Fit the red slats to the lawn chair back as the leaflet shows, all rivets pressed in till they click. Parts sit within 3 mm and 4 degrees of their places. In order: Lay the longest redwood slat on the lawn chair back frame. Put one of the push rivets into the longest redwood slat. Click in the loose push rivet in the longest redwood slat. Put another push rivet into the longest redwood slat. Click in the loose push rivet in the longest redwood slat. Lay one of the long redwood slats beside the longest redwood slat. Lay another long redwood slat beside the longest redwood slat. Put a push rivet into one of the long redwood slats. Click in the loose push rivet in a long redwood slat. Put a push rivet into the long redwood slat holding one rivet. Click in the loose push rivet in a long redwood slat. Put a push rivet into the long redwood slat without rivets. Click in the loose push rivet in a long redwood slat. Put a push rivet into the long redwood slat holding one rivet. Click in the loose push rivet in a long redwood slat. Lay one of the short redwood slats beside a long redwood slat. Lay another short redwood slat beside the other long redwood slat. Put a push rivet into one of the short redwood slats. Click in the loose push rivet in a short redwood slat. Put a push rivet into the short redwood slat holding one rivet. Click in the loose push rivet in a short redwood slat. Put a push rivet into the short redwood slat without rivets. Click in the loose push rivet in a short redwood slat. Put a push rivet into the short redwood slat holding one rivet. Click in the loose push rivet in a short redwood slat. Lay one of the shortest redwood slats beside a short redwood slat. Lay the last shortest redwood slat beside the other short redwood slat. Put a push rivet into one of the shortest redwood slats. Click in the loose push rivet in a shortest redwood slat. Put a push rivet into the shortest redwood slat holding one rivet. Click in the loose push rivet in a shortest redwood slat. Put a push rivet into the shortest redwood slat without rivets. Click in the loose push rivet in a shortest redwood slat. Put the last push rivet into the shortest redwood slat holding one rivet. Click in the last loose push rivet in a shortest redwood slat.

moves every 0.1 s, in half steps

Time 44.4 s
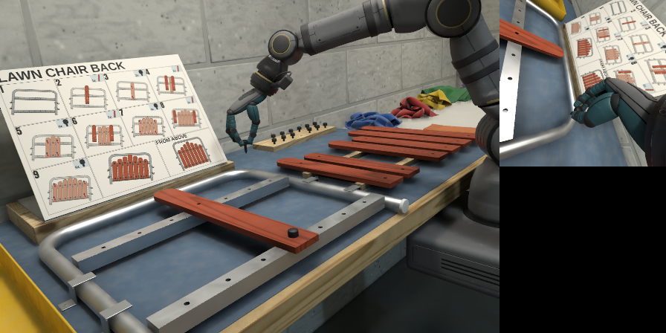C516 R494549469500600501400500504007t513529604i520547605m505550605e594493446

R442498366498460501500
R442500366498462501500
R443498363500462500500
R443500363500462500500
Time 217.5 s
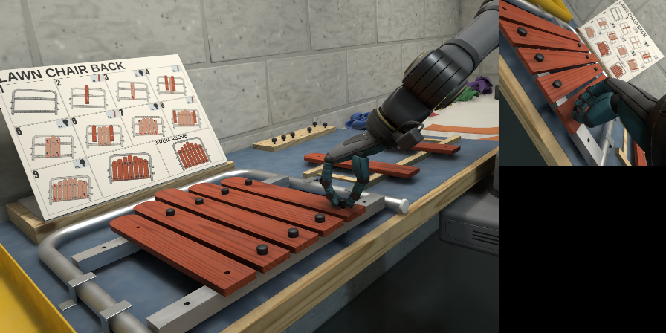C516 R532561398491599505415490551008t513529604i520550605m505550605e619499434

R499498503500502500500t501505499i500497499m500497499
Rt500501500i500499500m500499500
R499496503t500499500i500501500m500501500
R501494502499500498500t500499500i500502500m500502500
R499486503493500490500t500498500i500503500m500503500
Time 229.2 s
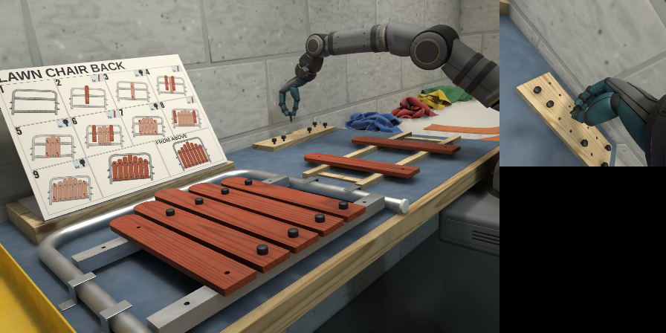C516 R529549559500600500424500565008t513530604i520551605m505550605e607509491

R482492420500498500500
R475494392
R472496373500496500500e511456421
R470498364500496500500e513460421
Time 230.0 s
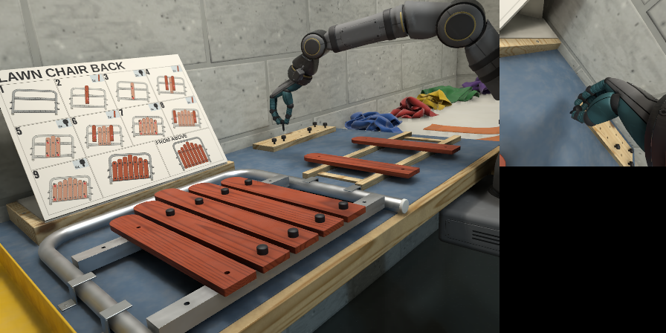C516 R519548518500600500421500562008t513530604i520551605m505550605e611498470

R467500358500496500500
R467500358500496500500
R467500358498494501500
R467500358
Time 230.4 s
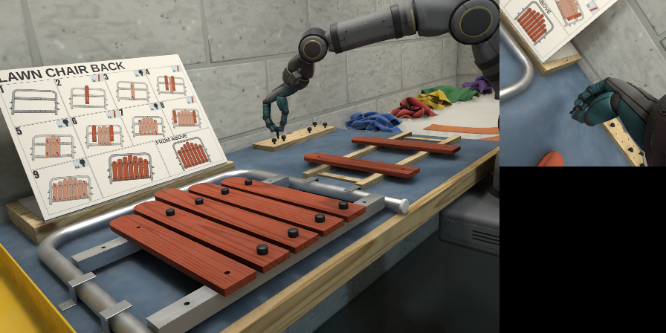C516 R514548498500600500420500560008t513530604i520551605m505550605e612497462

R468500360498494501500
R467498358t500509497i499496499m500495498
R467498358500496500500
R467498358500496500500t500510497i499495499
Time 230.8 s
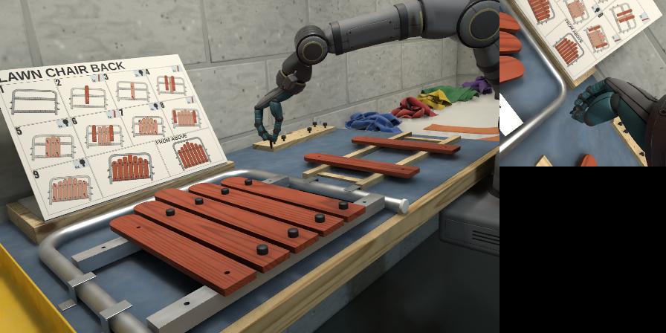C516 R508548472500600500419500558008t512530604i520551605m505550605e610498455

R469500362500496500500
R472500372500496500500
R476500385500496500500
R481500414
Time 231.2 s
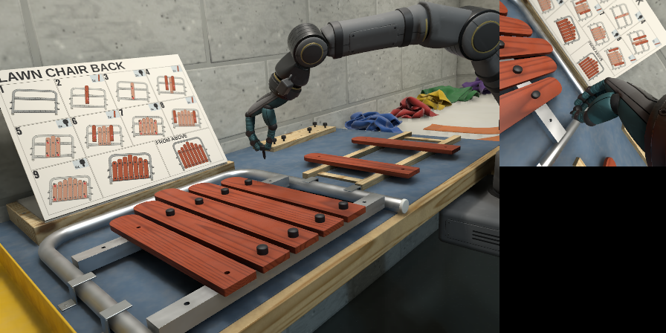C516 R503549451500600501417500556008t512530604i520550605m505550605e605503447

R488500442t500508497m500496498
R494498469t500507498i499496499
R498498487
hold
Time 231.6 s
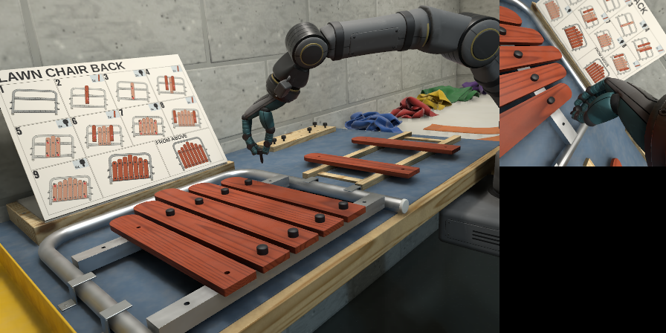C516 R502549445500600500417500556008t512529604i520550605m505550605e603506445

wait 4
R499498503
Rt501507498i500497499m500497499
R500498504
hold
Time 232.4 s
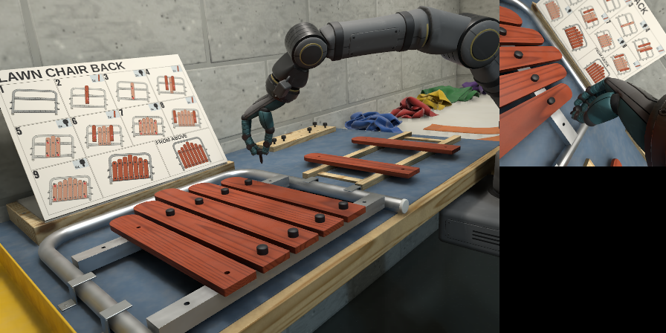C516 R502549445500600500417500556008t512529604i520550605m505550605e603506445

Ri499497499
R501498502
hold
B500503500
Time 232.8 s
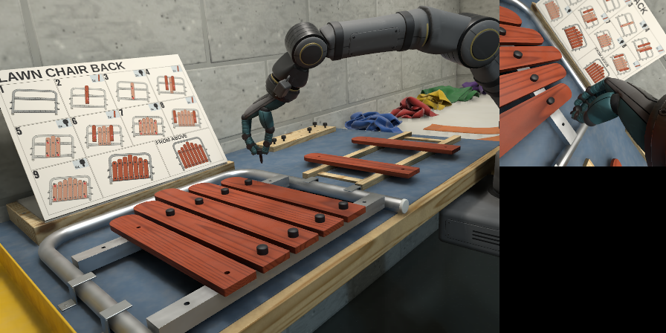C516 R502548445500600500417500556008t512529604i520550605m505550605e603506445

B500511500
B500524500
B500537500
B499549500
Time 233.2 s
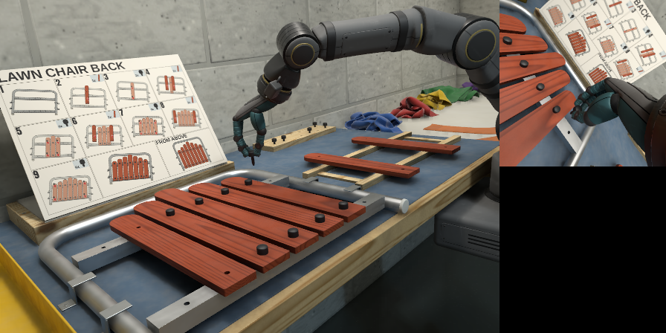C516 R496548440500600500417500556008t512529604i520550605m505550605e597506439

B499558500
B499565500
B500569501
B500571501
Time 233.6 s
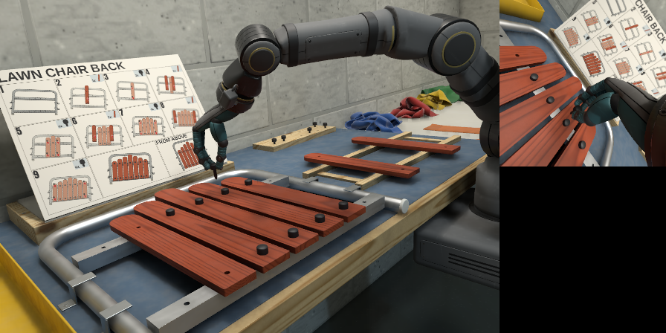C516 R478548423500600500417500556008t512529604i520550605m505550605e579506422

B499569500
B499565500
B499557500
B500548500
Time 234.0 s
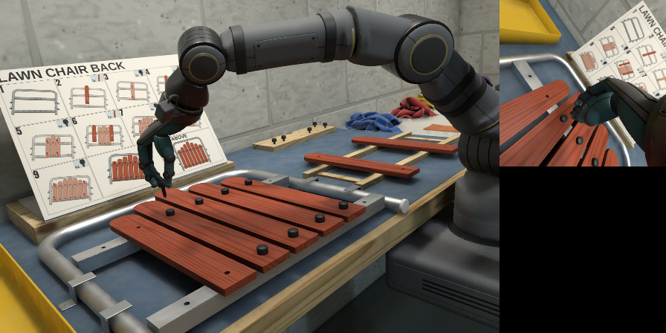C516 R458548405500600500417500556008t512529604i520550605m505550605e560506404

B500537500
B500524500
B500511500
hold
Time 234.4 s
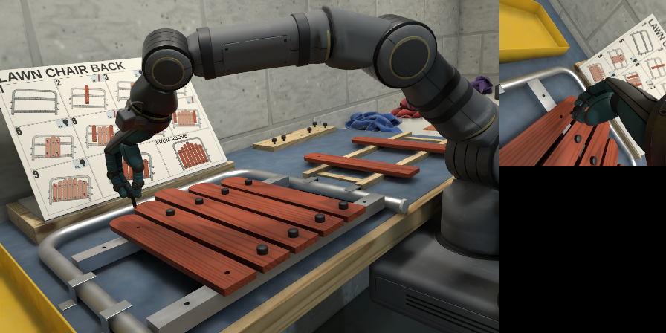C516 R450548397500600500417500556008t512529604i520550605m505550605e552506397

hold
hold
hold
hold
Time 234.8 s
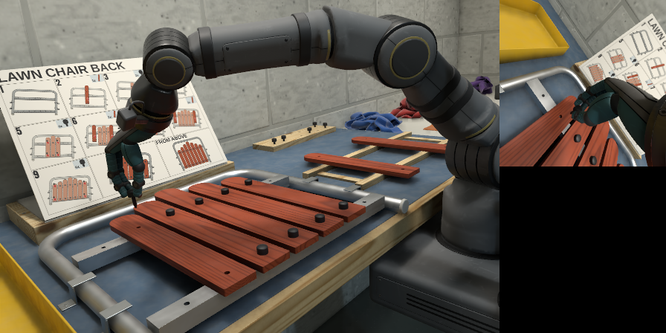C516 R451548398500600500417500556008t512529604i520550605m505550605e552506397

hold
R499508503
R500518504
R500526504
R500528504
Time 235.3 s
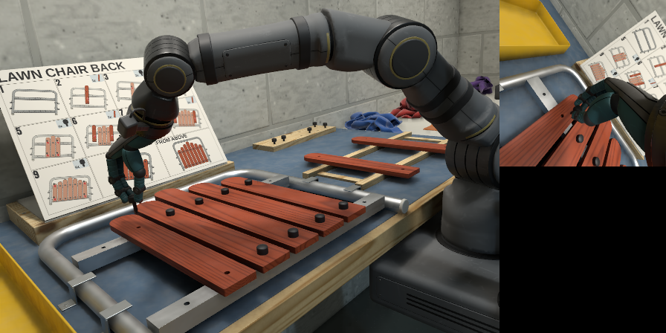C516 R450551398500600500417500556008t512529604i520550605m505550605e552506397

R501520502
hold
hold
R501500502
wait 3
